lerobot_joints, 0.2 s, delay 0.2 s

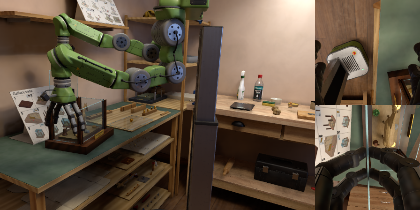R joints -22 54 41 17 122 147 -28, 636 33 1194, 0 2 -100, -99 15 1, 0, tips 18 -6 145, 18 7 146, -18 7 146, -18 -6 146. L joints 35 -9 76 46 119 150 -120, 440 450 1045, 0 0 -100, 92 -39 0, 126, tips 18 74 147, 18 -74 147, -18 -74 147, -18 74 147. Torso joints 823. Base. Camera 0 1332 1356, 10 -97 -23, -99 -11 4
{"right_j1.pos": -22.1, "right_j2.pos": 54.4, "right_j3.pos": 41.1, "right_j4.pos": 17.3, "right_j5.pos": 122.0, "right_j6.pos": 146.9, "right_j7.pos": -27.9, "right_grip.pos": 0, "right_thumb_x.pos": 18.1, "right_thumb_y.pos": -5.9, "right_thumb_z.pos": 145.2, "right_index_x.pos": 18.4, "right_index_y.pos": 6.8, "right_index_z.pos": 145.6, "right_middle_x.pos": -18.4, "right_middle_y.pos": 6.8, "right_middle_z.pos": 145.7, "right_ring_x.pos": -18.4, "right_ring_y.pos": -5.9, "right_ring_z.pos": 145.7, "left_j1.pos": 35.2, "left_j2.pos": -9.0, "left_j3.pos": 76.3, "left_j4.pos": 46.0, "left_j5.pos": 118.5, "left_j6.pos": 149.6, "left_j7.pos": -119.9, "left_grip.pos": 100, "left_thumb_x.pos": 18.4, "left_thumb_y.pos": 74.0, "left_thumb_z.pos": 146.6, "left_index_x.pos": 18.4, "left_index_y.pos": -74.1, "left_index_z.pos": 146.5, "left_middle_x.pos": -18.4, "left_middle_y.pos": -74.1, "left_middle_z.pos": 146.5, "left_ring_x.pos": -18.4, "left_ring_y.pos": 74.1, "left_ring_z.pos": 146.5, "t1.pos": 822.7, "forward.pos": 0.0, "left.pos": 0.0, "turn_left.pos": 0.0}

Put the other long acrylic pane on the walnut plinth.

{"right_j1.pos": -22.1, "right_j2.pos": 52.9, "right_j3.pos": 40.8, "right_j4.pos": 18.7, "right_j5.pos": 122.6, "right_j6.pos": 146.1, "right_j7.pos": -27.2, "right_grip.pos": 0, "right_thumb_x.pos": 18.1, "right_thumb_y.pos": 13.1, "right_thumb_z.pos": 133.9, "right_index_x.pos": 18.4, "right_index_y.pos": -22.3, "right_index_z.pos": 127.1, "right_middle_x.pos": -18.4, "right_middle_y.pos": -23.2, "right_middle_z.pos": 126.7, "right_ring_x.pos": -18.4, "right_ring_y.pos": 21.1, "right_ring_z.pos": 128.7, "left_j1.pos": 35.2, "left_j2.pos": -9.1, "left_j3.pos": 76.3, "left_j4.pos": 46.1, "left_j5.pos": 118.5, "left_j6.pos": 149.6, "left_j7.pos": -119.9, "left_grip.pos": 100, "left_thumb_x.pos": 18.4, "left_thumb_y.pos": 74.0, "left_thumb_z.pos": 146.6, "left_index_x.pos": 18.4, "left_index_y.pos": -74.1, "left_index_z.pos": 146.5, "left_middle_x.pos": -18.4, "left_middle_y.pos": -74.1, "left_middle_z.pos": 146.5, "left_ring_x.pos": -18.4, "left_ring_y.pos": 74.1, "left_ring_z.pos": 146.5, "t1.pos": 822.7, "forward.pos": 0.0, "left.pos": -0.1, "turn_left.pos": 0.0}
